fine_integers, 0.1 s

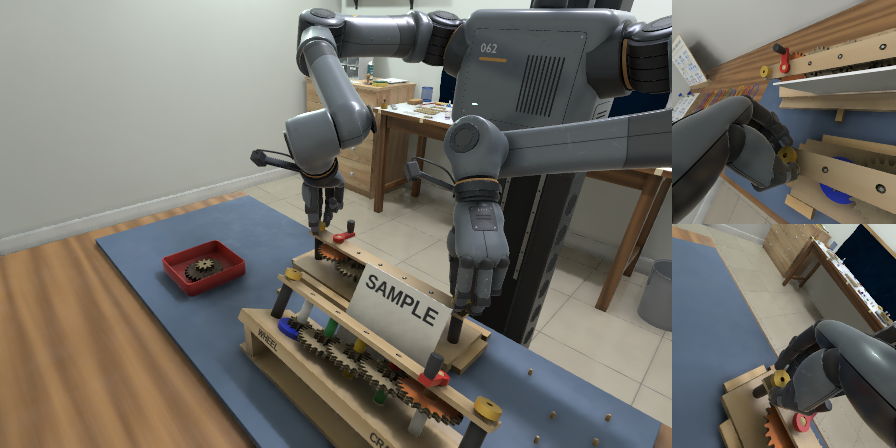R 505 -160 911, 0 0 -100, -84 -54 0, 21, tips 17 27 124, 25 65 125, 6 64 125, -13 41 67. L 504 152 912, 0 0 -100, -69 -73 0, 21, tips 17 -28 123, 25 -65 125, 6 -66 125, -13 -40 67. Camera 958 362 1260, -62 -64 -45, -73 68 3
50524,-16023,91117,27521,-15079,51,2141,1659,2679,12379,2514,6504,12496,560,6437,12515,-1313,4052,6657,50354,15199,91215,29151,-11595,-16,2079,1721,-2794,12342,2514,-6492,12459,560,-6555,12489,-1309,-4021,6717

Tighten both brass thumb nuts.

50539,-16035,91099,25022,-18930,38,371,1754,3841,12122,2511,6077,12304,560,5843,12255,-1313,4052,6358,50301,15218,91192,27081,-15834,-27,579,1720,-3277,12238,2526,-6318,12465,560,-6267,12331,-1310,-4024,6582
